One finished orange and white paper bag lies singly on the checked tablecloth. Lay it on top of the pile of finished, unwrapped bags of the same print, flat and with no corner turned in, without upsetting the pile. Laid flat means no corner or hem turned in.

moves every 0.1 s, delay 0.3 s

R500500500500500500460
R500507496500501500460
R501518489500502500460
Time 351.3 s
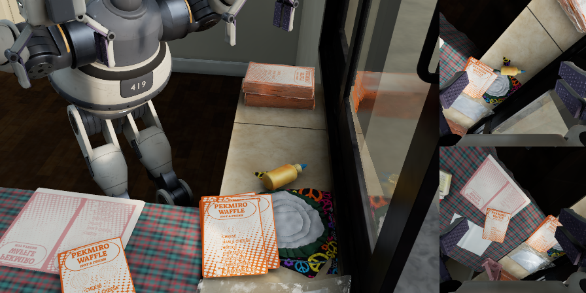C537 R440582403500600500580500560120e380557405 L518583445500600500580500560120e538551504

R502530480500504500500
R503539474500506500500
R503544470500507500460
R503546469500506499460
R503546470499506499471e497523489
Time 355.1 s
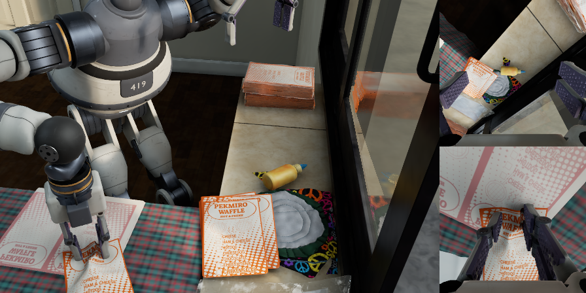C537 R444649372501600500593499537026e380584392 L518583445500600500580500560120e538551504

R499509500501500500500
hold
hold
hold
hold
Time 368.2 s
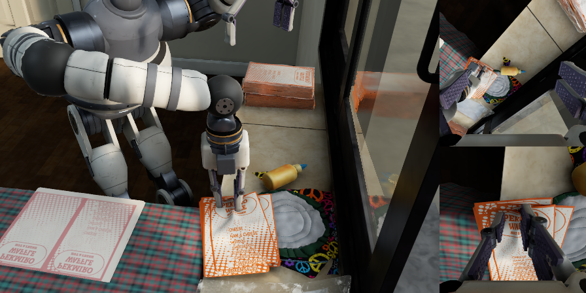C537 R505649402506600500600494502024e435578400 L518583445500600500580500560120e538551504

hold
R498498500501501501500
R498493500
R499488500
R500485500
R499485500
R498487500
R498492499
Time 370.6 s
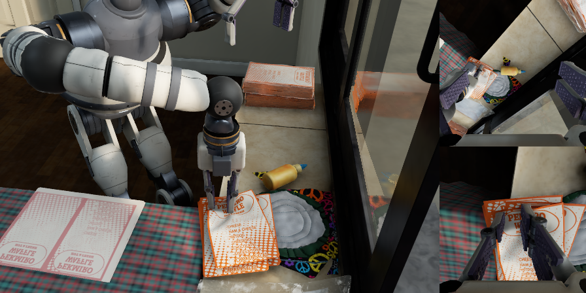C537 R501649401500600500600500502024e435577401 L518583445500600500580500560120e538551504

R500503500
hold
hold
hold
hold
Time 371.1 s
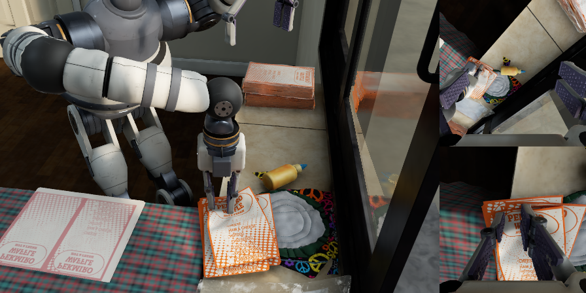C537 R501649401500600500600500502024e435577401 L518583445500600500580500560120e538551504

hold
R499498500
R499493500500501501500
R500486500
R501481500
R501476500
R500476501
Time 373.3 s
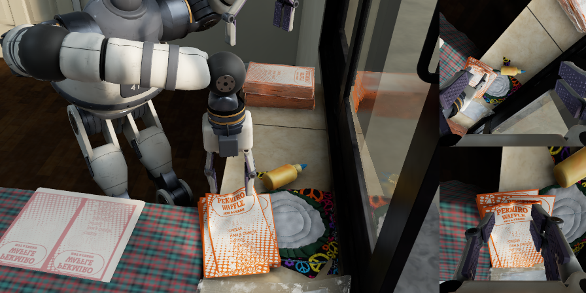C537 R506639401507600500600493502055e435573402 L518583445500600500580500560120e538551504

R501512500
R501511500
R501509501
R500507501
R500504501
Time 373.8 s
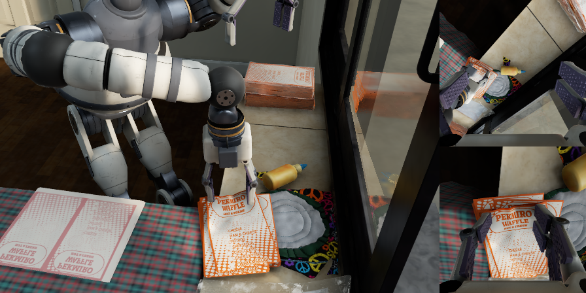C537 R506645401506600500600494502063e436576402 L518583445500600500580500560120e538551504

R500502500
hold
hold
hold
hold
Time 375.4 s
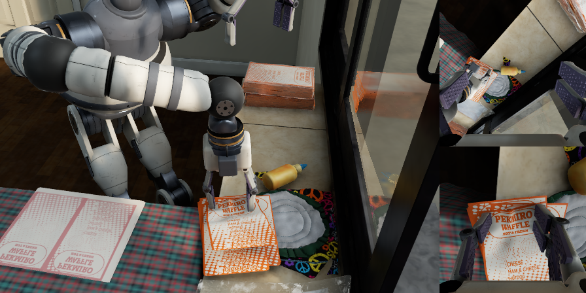C537 R506649401507600500600493501063e436577401 L518583445500600500580500560120e538551504

R500478500e497491502
R500472500e497489503
R500470500
R500479500
hold
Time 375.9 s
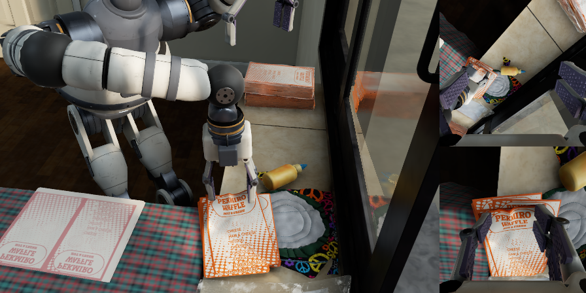C537 R506638401508600500600492501063e435574402 L518583445500600500580500560120e538551504

hold
hold
hold
R500500497499486502500
R500501494499471503500
R500502491499458503500e506511499
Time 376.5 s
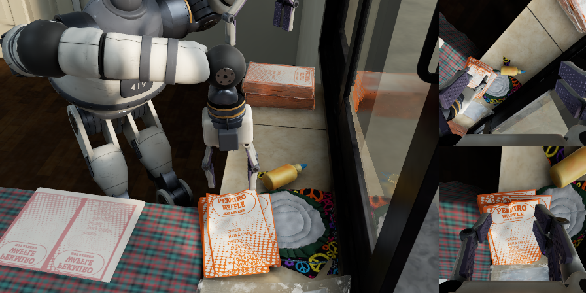C537 R506635401507600500600493501063e435571403 L518583445500600500580500560120e538551504

R500503489499451502500e508513498
R500503488499447502500e508513499
R501503489498446502500e509510501
R501505490498446502500e506510501
R501506492497448501500e506508500
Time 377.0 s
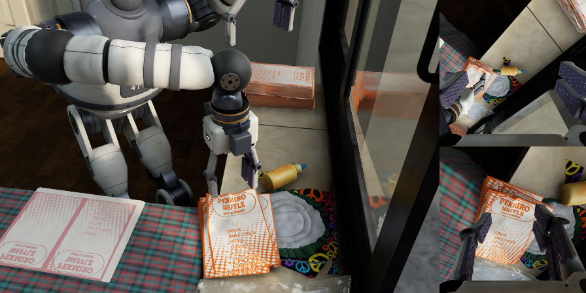C537 R506635397503600502581497559063e438576403 L518583445500600500580500560120e538551504

R500508494498456500500e502507498
R500509497499465500500e500506498
R500510498500480500500e499506498
R500513500500492500504e500509497
R500514500e500507498
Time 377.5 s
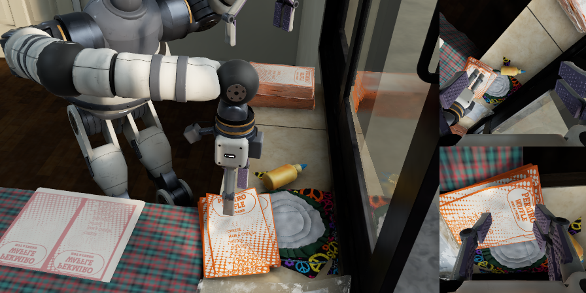C537 R506638393500600500507500600063e440580402 L518583445500600500580500560120e538551504

R500514500
R500512500
R500511501
R500507501
hold
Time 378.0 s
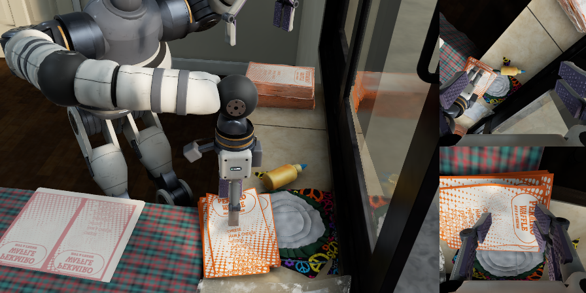C537 R506645393500600500495500600064e440584401 L518583445500600500580500560120e538551504

hold
hold
hold
hold
R500501500
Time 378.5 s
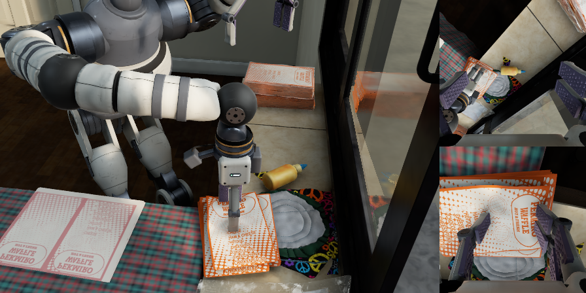C537 R506647393500600500495500600067e440584401 L518583445500600500580500560120e538551504

R500504500
R500506500
R500507500
R500506500
R500505499
R500505499
hold
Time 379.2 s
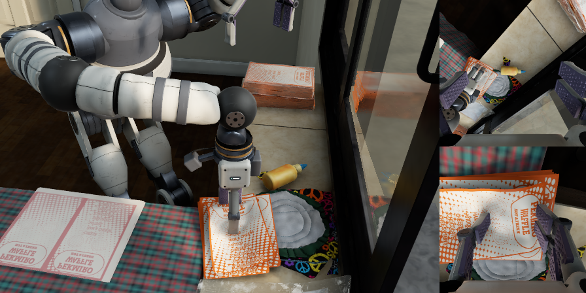C537 R506649393500600500495500600067e440585401 L518583445500600500580500560120e538551504

R500504500
hold
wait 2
R500501500
R499497500501500501500
R499492500
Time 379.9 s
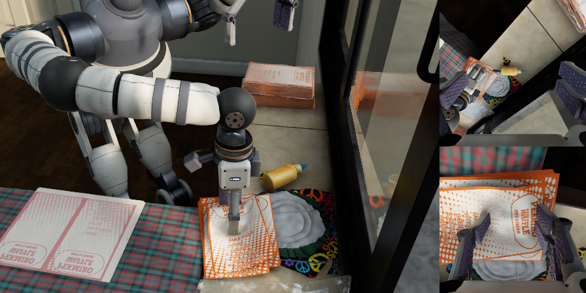C537 R507649393500600500495500600067e440585401 L518583445500600500580500560120e538551504

R500485500
R500476500
R499469500500500500533
R498463500
R496462500500500500540
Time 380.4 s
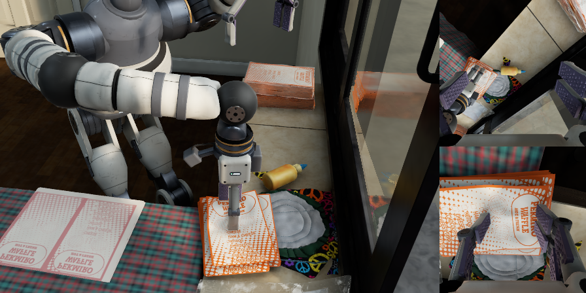C537 R506644393500600501495499600067e440582402 L518583445500600500580500560120e538551504

R495467501500500501540e497486504
R495475501500500501540e497492502
R497487501500500501540
hold
R500500500500500500500
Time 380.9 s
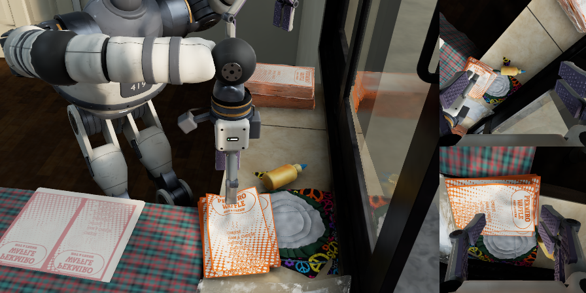C537 R504627393500600500495500600103e438574403 L518583445500600500580500560120e538551504

hold
hold
hold
hold
hold
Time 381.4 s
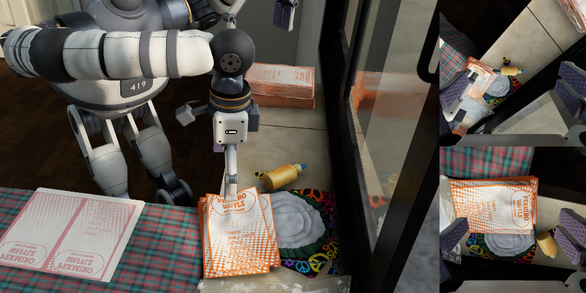C537 R504625393499600500495500600119e438574404 L518583445500600500580500560120e538551504

hold
hold
hold
hold
hold
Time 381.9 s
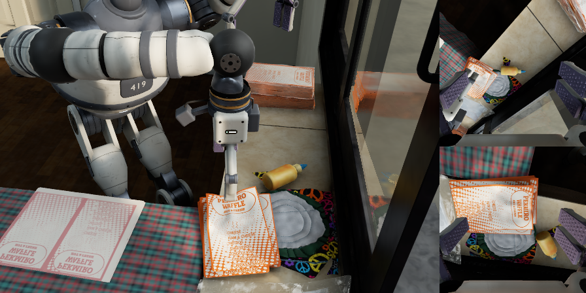C537 R504625393499600500495500600119e438574404 L518583445500600500580500560120e538551504

hold
hold
hold
hold
hold
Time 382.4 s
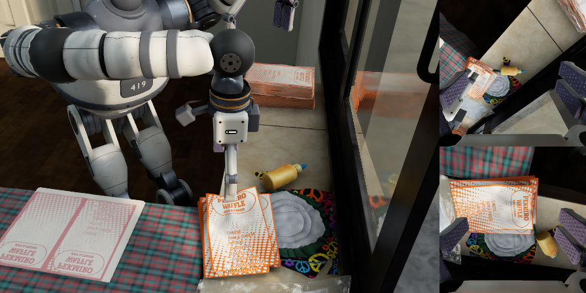C537 R504625393499600500495500600119e438574404 L518583445500600500580500560120e538551504

done
